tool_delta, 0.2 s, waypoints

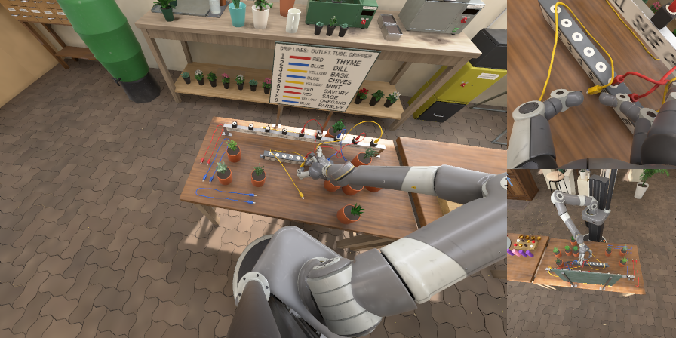R 281 811 472, -32 76 57, 76 -16 63, 24, tips 0 -25 158, 30 126 155, 0 23 160, -30 124 158. Base. Head 35 61. Camera 857, 0 87 49, 100 0 0

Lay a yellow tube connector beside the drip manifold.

R505501506515503483500t500500500i500496504m500500500r500503497 B500500500
